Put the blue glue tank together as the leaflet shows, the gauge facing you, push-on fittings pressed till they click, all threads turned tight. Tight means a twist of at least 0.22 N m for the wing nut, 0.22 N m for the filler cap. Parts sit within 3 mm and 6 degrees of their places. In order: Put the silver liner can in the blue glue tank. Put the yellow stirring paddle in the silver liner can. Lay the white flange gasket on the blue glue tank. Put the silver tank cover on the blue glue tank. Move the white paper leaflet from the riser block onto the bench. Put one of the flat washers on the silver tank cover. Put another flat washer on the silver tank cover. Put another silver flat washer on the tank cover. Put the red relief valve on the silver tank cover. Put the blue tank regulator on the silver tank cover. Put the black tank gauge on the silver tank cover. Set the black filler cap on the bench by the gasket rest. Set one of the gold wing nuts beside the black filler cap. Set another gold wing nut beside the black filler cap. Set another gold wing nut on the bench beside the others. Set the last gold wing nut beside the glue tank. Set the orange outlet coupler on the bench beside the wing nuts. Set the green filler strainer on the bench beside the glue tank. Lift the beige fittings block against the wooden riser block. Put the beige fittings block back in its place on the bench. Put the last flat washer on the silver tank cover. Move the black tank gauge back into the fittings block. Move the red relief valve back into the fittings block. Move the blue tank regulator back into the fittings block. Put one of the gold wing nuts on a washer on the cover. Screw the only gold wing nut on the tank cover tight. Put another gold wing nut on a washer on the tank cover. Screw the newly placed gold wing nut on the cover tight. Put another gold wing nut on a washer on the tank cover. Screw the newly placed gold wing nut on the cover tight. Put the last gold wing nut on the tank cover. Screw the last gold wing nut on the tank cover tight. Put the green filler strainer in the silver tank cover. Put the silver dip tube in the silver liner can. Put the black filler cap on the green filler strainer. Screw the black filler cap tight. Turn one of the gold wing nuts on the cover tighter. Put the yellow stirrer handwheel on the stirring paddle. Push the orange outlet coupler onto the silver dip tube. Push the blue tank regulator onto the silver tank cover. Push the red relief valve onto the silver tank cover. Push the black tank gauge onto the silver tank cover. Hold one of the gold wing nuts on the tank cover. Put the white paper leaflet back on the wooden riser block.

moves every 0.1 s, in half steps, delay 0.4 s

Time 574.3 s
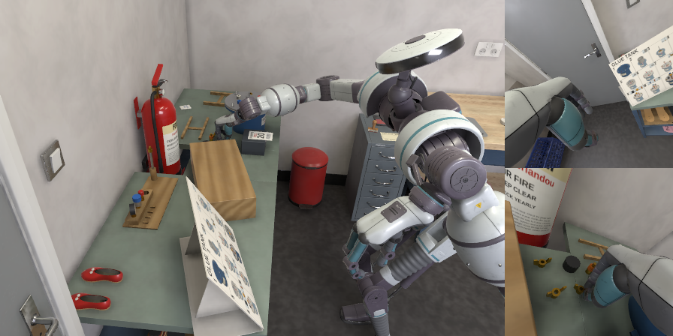C535 R472745672490599505421489561000t521549653i525568654m509554586e601689710 L564654395500600500595500532040t521473653i530412655m506412654e663685383

R549410514500508500500m500501498
R554412527499516498500
R551414543499524498500
R549418551499530498500
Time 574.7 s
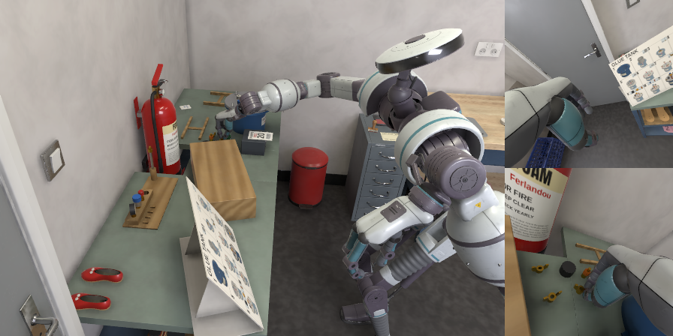C535 R474736672490599506422489561000t521549653i525568654m509554581e602684711 L564654395500600500595500532040t521473653i530412655m506412654e663685383

R545426557499534498500
R541432558499536498500
R537440555501538497500
R536444553502538499500
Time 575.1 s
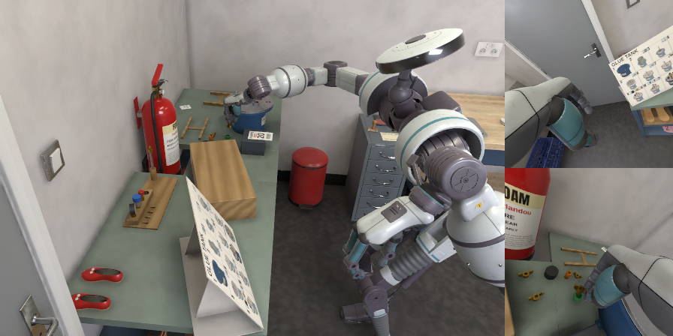C535 R484718677490599506428489568000t521549653i525568654m509555579e608671716 L564654395500600500595500532040t521473653i530412655m506412654e663685383

R537450550502538499500
R540452551501540497500
R549454551499540498500
R558458548499538498500
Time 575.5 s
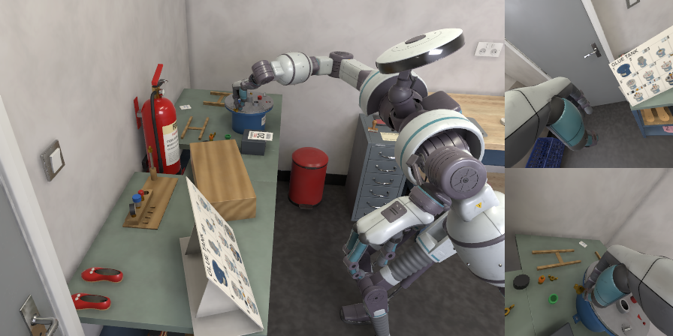C535 R492705687492599507444489582000t521549653i525568654m509555579e612661719 L564654395500600500595500532040t521473653i530412655m506412654e663685383

R573466537502534499500
R583484523501532497500
R587510500501528497500e549426503
R578536480499522498500e536448499
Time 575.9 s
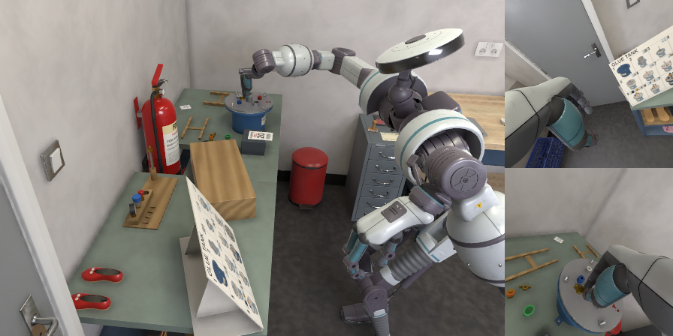C535 R501694699495599509471490595000t521549653i525568654m509555579e615657719 L564654395500600500595500532040t521473653i530412655m506412654e663685383

R554554477499516498500
R526554486499510498500
R508538493
hold
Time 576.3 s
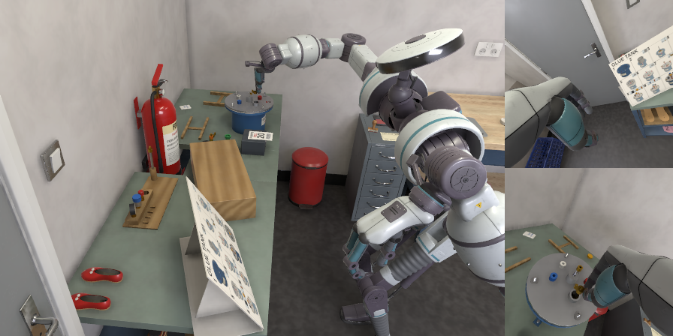C535 R517690704497599511493489599000t521549653i525568654m509555579e625640721 L564654395500600500595500532040t521473653i530412655m506412654e663685383

hold
R502500499
hold
R501504497
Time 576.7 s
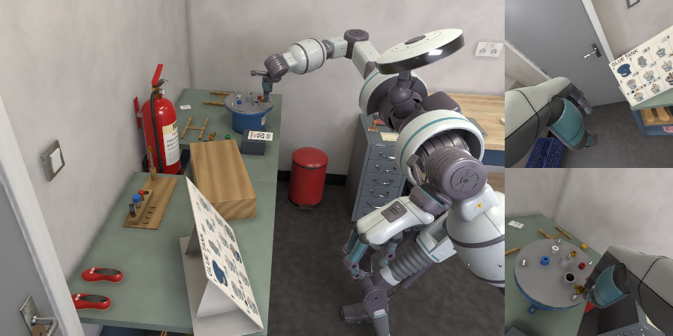C535 R525699700498599511501489599000t521549653i525568654m509555579e627637720 L564654395500600500595500532040t521473653i530412655m506412654e663685383

R501506493
R501510493
R501510497
R501510502t502510497m500501499
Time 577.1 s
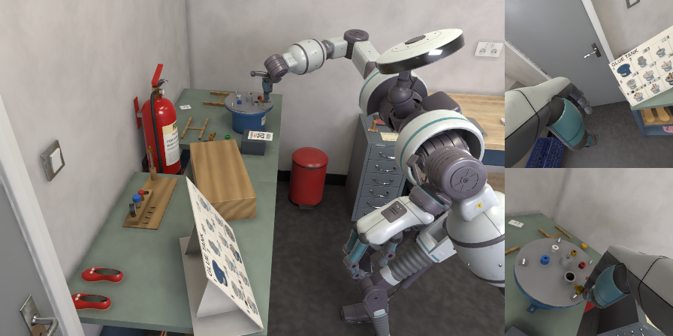C535 R525699700498599511501489599000t521549653i525568654m509555579e627638720 L564654395500600500595500532040t521473653i530412655m506412654e663685383

R503510505
R502510504
R500510500
R497512499
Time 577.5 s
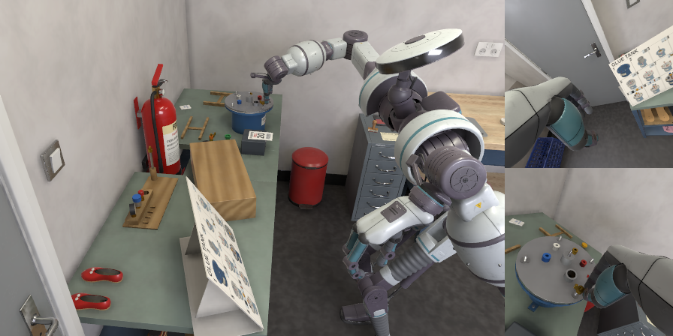C535 R525701699498599511501489599000t521549653i525568654m509555579e626638720 L564654395500600500595500532040t521473653i530412655m506412654e663685383

R498514501
R500512500
R502512499
R502508499
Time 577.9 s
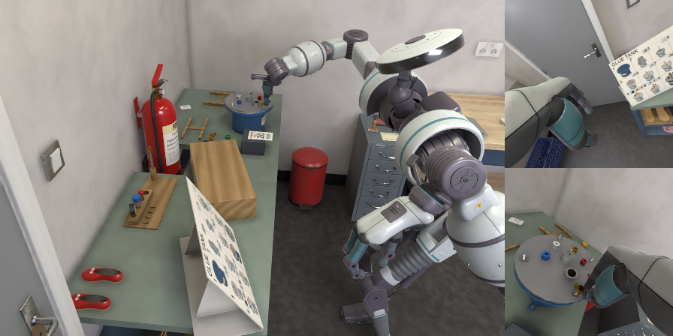C535 R525703700498599511501489599000t522549653i525568654m509556578e626638720 L564654395500600500595500532040t521473653i530412655m506412654e663685383

R500498500
hold
hold
hold
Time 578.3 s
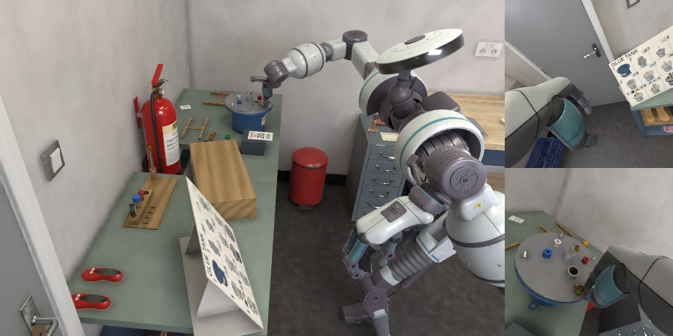C535 R525706700498599511501489599000t522549653i525568654m509556578e626639720 L564654395500600500595500532040t521473653i530412655m506412654e663685383

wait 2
R500498504495482498500t501509497i501492497
R501498511488466495500t500503499i500497499
R504496511484456495500t501500500i500501500
R504494511484456495500t500500499
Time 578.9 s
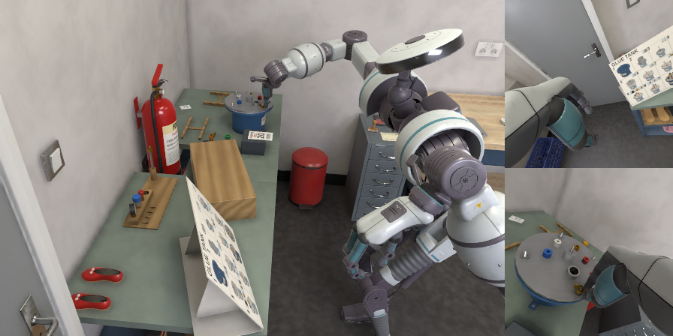C535 R525706700498599511501489599000t522549653i525568654m509556578e626639720 L564654395500600500595500532040t521473653i530412655m506412654e663685383

R507494512484456495500t499500500i500502500
R505494513484456495500t499500499
R505494513484456495500t499499500i500503500
R507494512484452495500t499494499i499507500m500500502
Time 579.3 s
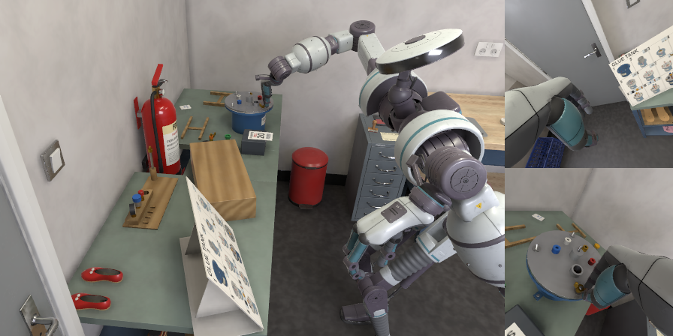C535 R525705701500600503478498597000t523547653i525569654m509556578e633628719 L564654395500600500595500532040t521473653i530412655m506412654e663685383

R518494508486440492500t500489500i499510501m500496505
R531494503488428491500t500487500i498512500m500500507
R537494496490420490500m500498507
R533494489492420489500i499505500m500501508
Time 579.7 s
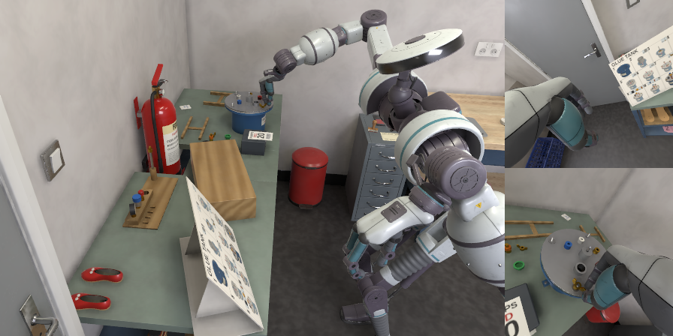C535 R527705703506600493449509586000t522545653i525571654m509556578e643615716 L564654395500600500595500532040t521473653i530412655m506412654e663685383

R523496483492418490500
R511500478495416496500m499501505
R501500477497414499500
R488500479499412498500m500500502
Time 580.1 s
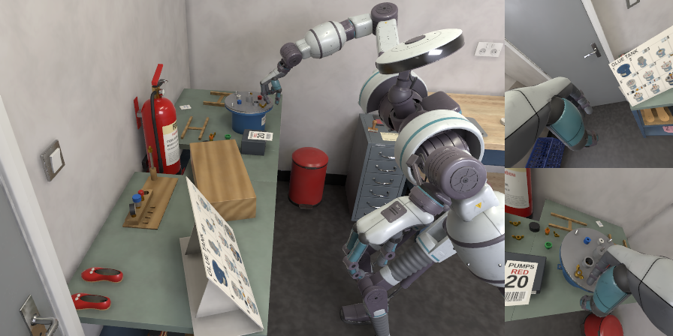C535 R533704702518598491416520550016t522533653i523583654m509554586e653607712 L564654395500600500595500532040t521473653i530412655m506412654e663685383

R474500482499410498500m500500501
R465502490499412498500
R460502502499420498500
R467500507500442500500
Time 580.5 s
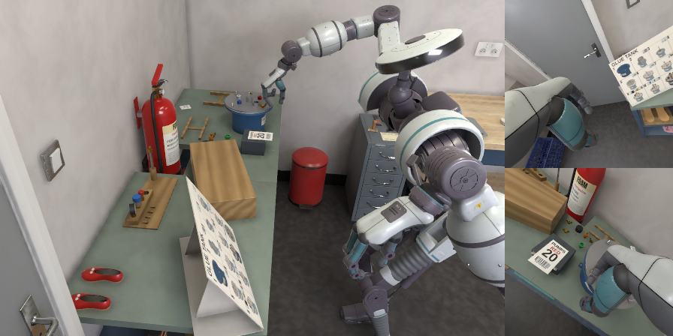C535 R535703698524597502403524494018t522532653i523585655m508554592e656610712 L564654395500600500595500532040t521473653i530412655m506412654e663685383

R484500504500472500500
R496498502500492500500
R502498499
hold
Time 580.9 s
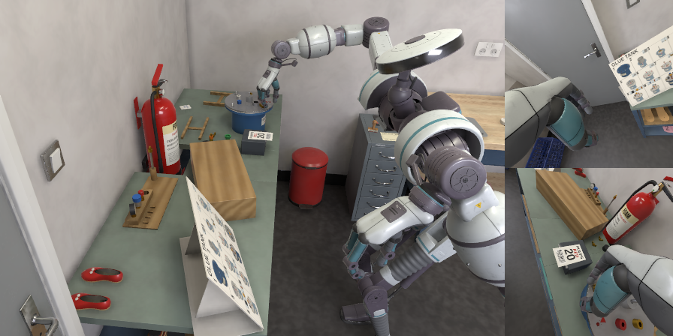C535 R528703698519597515423524441018t522531653i523585655m508554592e647623718 L564654395500600500595500532040t521473653i530412655m506412654e663685383

R489502501
R472504504
R463506511
R465504524
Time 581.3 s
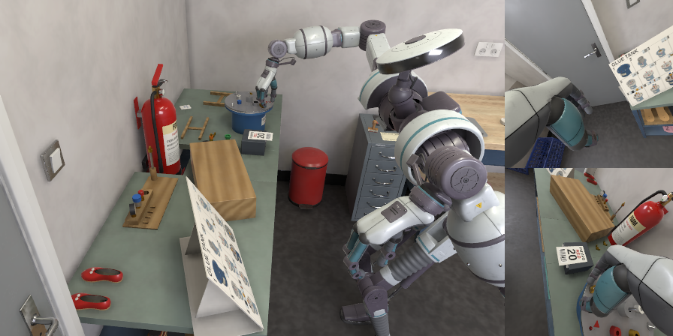C535 R527703698517597516428524435018t522531653i523585655m508554592e644627719 L564654395500600500595500532040t521473653i530412655m506412654e663685383

R478502535
R495500541
R515500540
R531500531
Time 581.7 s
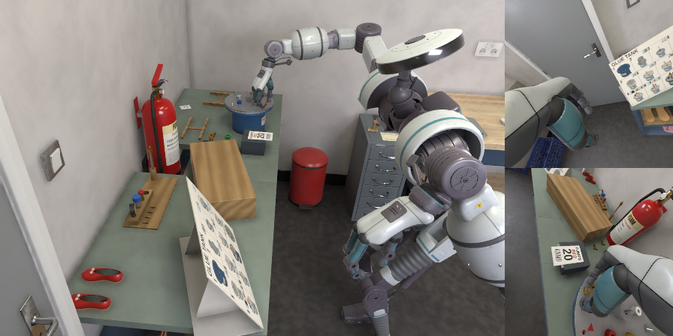C535 R523704699518597516427524435018t522531653i523585655m508554592e640630720 L564654395500600500595500532040t521473653i530412655m506412654e663685383

R542500514i500497499
R545500494e537476493
R535500476i501495499
R522500461
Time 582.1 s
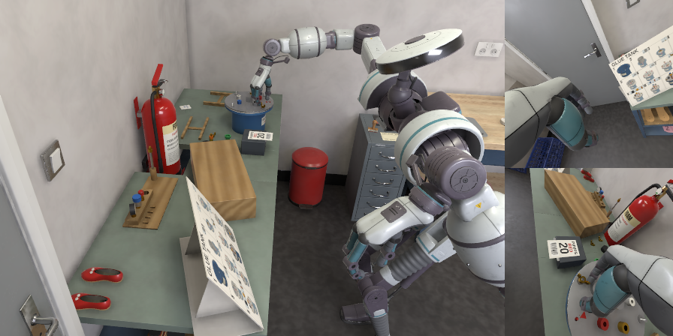C535 R522704707518597516427524435019t522531653i523587655m508554593e639631720 L564654395500600500595500532040t521473653i530412655m506412654e663685383

R505502456i500496500
R487504455
R468504470
R455504488i499504501
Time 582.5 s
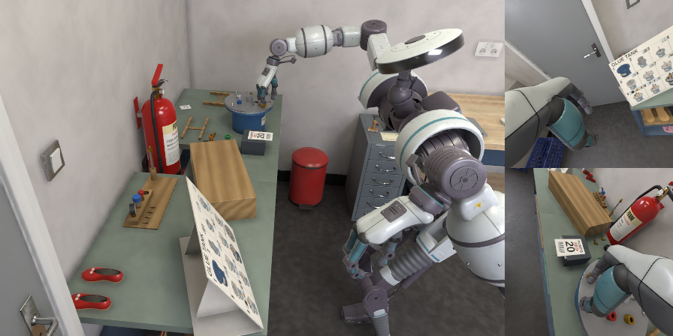C535 R529704706517597517427524436018t522531653i522586655m508554593e646626719 L564654395500600500595500532040t521473653i530412655m506412654e663685383

R456504511499500498500i499506501
R466502530i498508501
R486502542
R508500544i499504500
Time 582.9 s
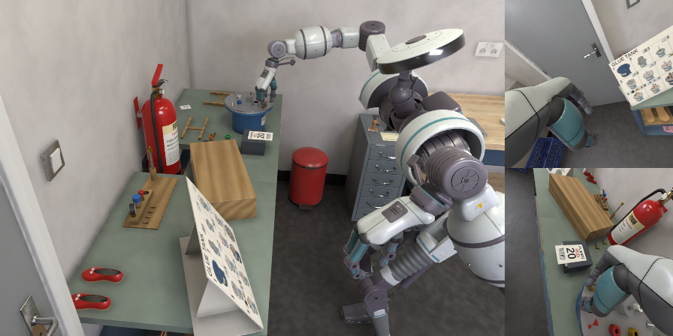C535 R527704699517597517427524436015t522531653i523579654m508554593e644627719 L565654395500600500595500532040t521473653i530412655m506412654e663685383

R527500533
R539500517i500499500
R542500498i500496500
R538500482i501494500
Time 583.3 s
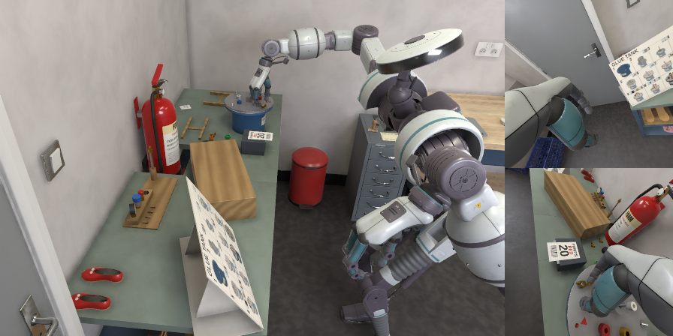C535 R520704705518597516428524435019t522532653i522587655m508554593e638632720 L564654395500600500595500532040t521473653i530412655m506412654e663685383

R525502463i501494499
R509502454i500496499
R490504453i500496499
R473504463
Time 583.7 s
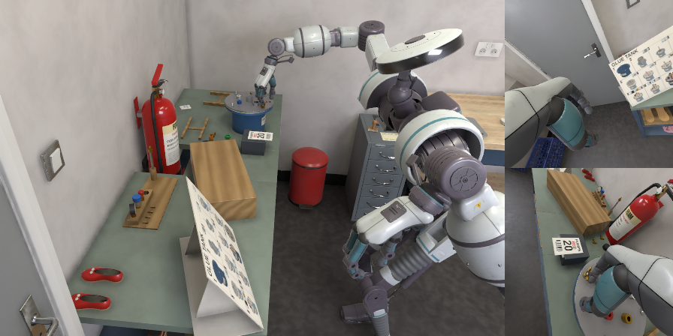C535 R527704708518597516427524436020t522531653i522588655m508554593e644627719 L564654395500600500595500532040t521473653i530412655m506412654e663685383

R459504484i499503501
R455504506i499504501
R463502525i499505501
R480500538i499505501
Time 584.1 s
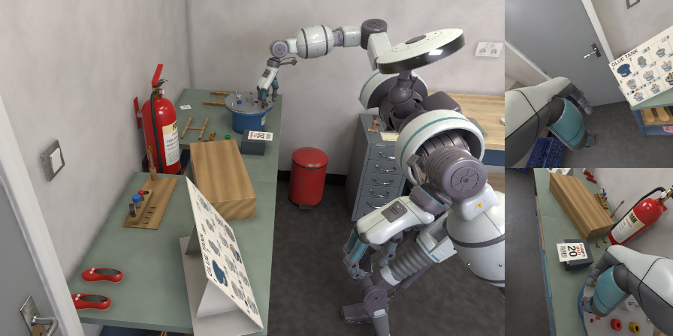C535 R528704700518597516427524436015t522531653i523580654m508554593e646625718 L565654395500600500595500532040t521473653i530412655m506412654e663685383

R501500543i499504501
R523500538
R536500524
R544500505
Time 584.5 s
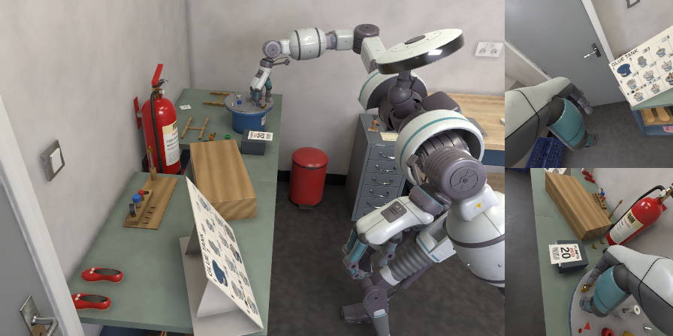C535 R521705701518597516428524435017t522532653i523582655m508554593e638631720 L564654395500600500595500532040t521473653i530412655m506412654e663685383

R540502485i500496499
R530502468i501495499
R513502454i501495499
R495502453i500496499
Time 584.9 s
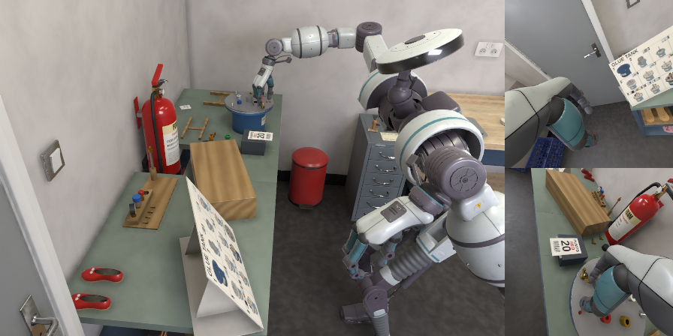C535 R525705708518597516427524436020t522532653i522589656m508554593e641629719 L564654395500600500595500532040t521473653i530412655m506412654e663685383

R478504460e479524507
R464504476i499503500
R460504494i499505501
R465504508i499506501
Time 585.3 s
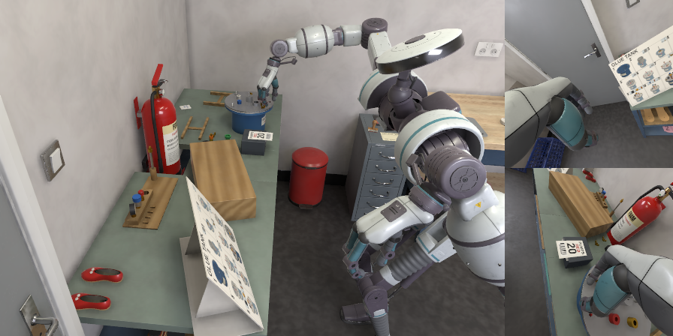C535 R529704703518597516427524436016t522531653i523581654m508554593e646624718 L564654395500600500595500532040t521473653i530412655m506412654e663685383

R478502510494500506500i499506501
R492500507485500518500i499506501
R503502505479500528500i499504501
R508504502475500530500
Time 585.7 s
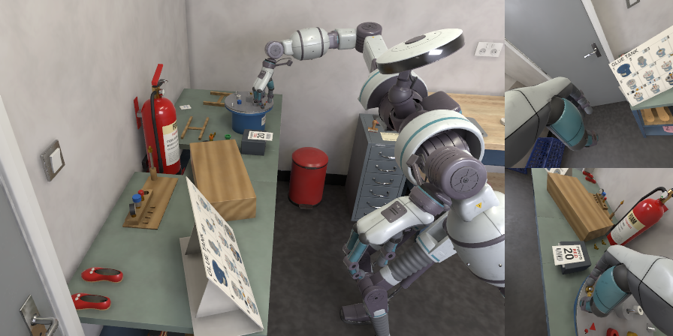C535 R524705699518597516427524436016t522531653i523580654m508554593e641629719 L564654395500600500595500532040t521473653i530412655m506412654e663685383

R507506501479500525500i500499500
Ri500497499
R499502498496500505500
hold
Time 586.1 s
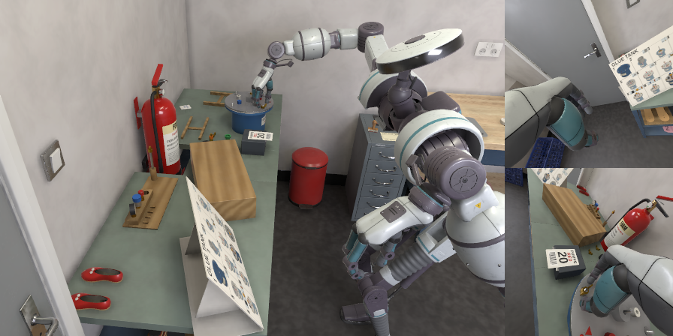C535 R520705700508599507426511434019t522532653i522586655m508554593e643629719 L564654395500600500595500532040t521473653i530412655m506412654e663685383

hold
R500500500500488500500t499503500i500498500
R498502501500476500500t500504500i501496500
R496504502500470500500
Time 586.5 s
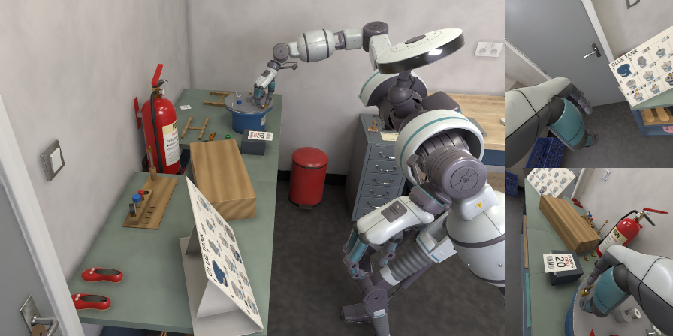C535 R521706700497600498426496433018t522531653i523585655m508554593e649628719 L564654395500600500595500532040t521473653i530412655m506412654e663685383

R496504502499470498500t500504500i500496500
R497502499499468498500t500503500i500496500
R499500498499468498500t500503500
R497500499500470500500t500501500i500499500
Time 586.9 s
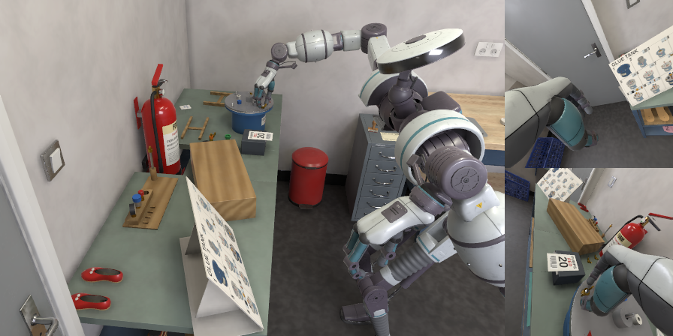C535 R521706699497600497433496426014t521534653i523582655m508554593e647630719 L564654395500600500595500532040t521473653i530412655m506412654e663685383

R498502501502472499500t500507498i501493498m500500499
R499502498501482497500t499500500i500500501m500500501
R500502500t500501500i500499500m500500501
R500500500500498500500t501510497i501491497m500500498
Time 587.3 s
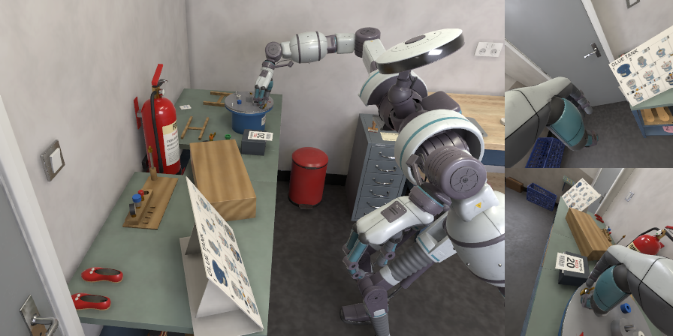C535 R520706699498600496451496413008t522538653i523578655m508554593e641635720 L564654395500600500595500532040t521473653i530412655m506412654e663685383

Rt503522493i504478492m500499496
R500500500500500500500t500497501i500502501m500500501
R500502500t500498501i499504501m500500501
R500504500500504500500i499504501m500501499
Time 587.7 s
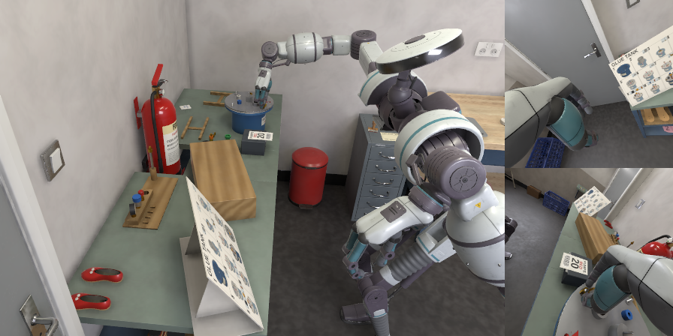C535 R520707700499600496461496408005t521540653i524576655m508554593e637638721 L564654395500600500595500532040t521473653i530412655m506412654e663685383

R500504500500522500500t500502500i500499500m500500496
R501502502500544500500
R503500501500556500500m500500496
R502502499500558500500t501502500i500497500
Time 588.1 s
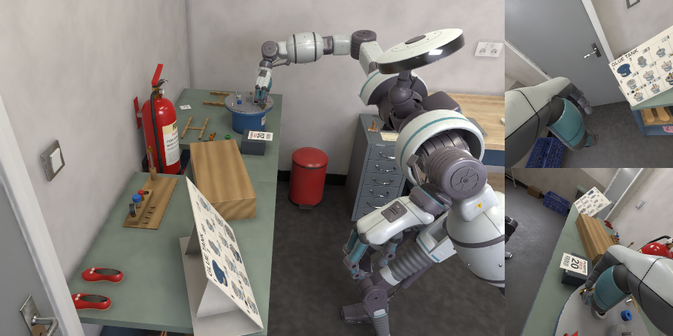C535 R520706699499600496461496408000t521543652i524573654m508554592e637638721 L564654395500600500595500532040t521473653i530412655m506412654e663685383

R502502499501558502500m500500496
R503502501499558503500i500498500m500500497
R503502501499560503500t503501500i500499500
R503502501501558502500t503500500i500500499m501500500
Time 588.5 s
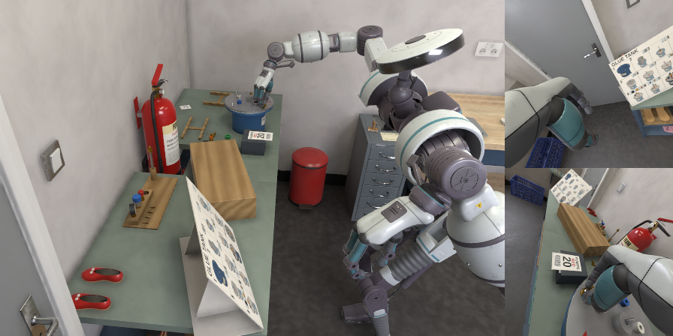C535 R520706700499600497436497424000t520544652i524573654m509554587e643633720 L564654395500600500595500532040t521473653i530412655m506412654e663685383

R502502499501556502500t503499501m500500502e513426477
R502502499501552502500i500501500m500500503
R502500499499548503500t502499500m500500503e491418471
R501500497499546503500m500500503e486432474
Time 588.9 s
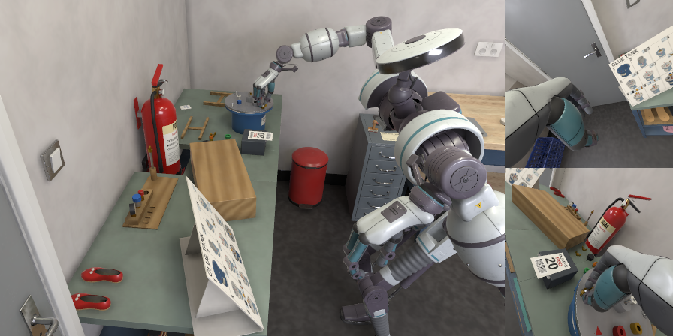C535 R520706700498600498410497456000t520544652i524573655m509555584e651622717 L564654395500600500595500532040t521473653i530412655m506412654e663685383

R501500497500540500500t502499500e489458483
R499500498500526500500t502499500i499501500m500500502
hold
Rm500500502
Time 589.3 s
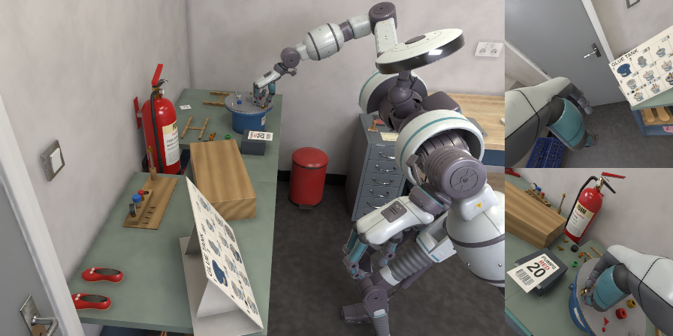C535 R521706700497600500401497490002t520542653i524574655m509554587e651607712 L564654395500600500595500532040t521473653i530412655m506412654e663685383

hold
R500500500501498502500
R501500502500484500500i500502500e508516507
R501500502500470500500t503498500i500503500m500500502e519546517
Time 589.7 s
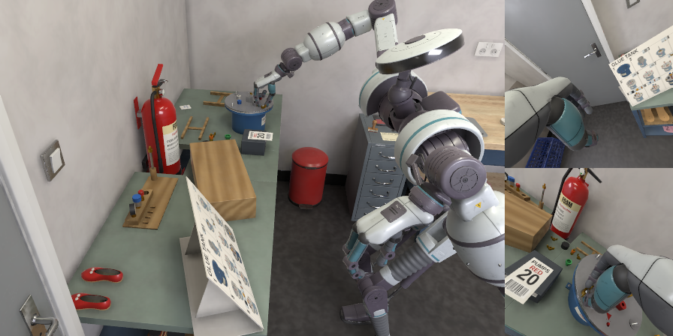C535 R521706700497600500400497505004t518540653i524574654m509554589e650601710 L564654395500600500595500532040t521473653i530412655m506412654e663685383

R499500503500460500500t502497500i499504500
R499502503500452500500
R499498503500448500500
R499492498500454500500
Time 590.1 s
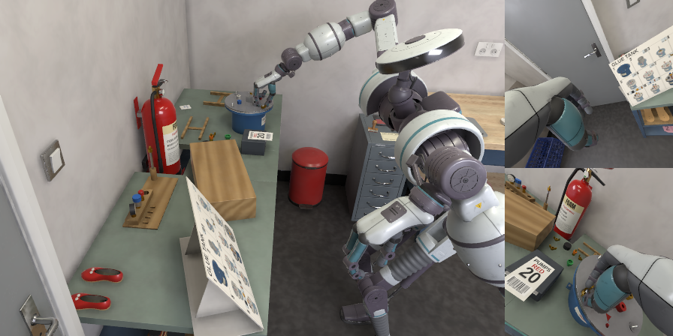C535 R521706700497600500400497498004t520540653i524575655m509554591e650602710 L564654395500600500595500532040t521473653i530412655m506412654e663685383

R499484498500466500500
R500476500501482497500
R501474502501492497500
R500482500500490500500
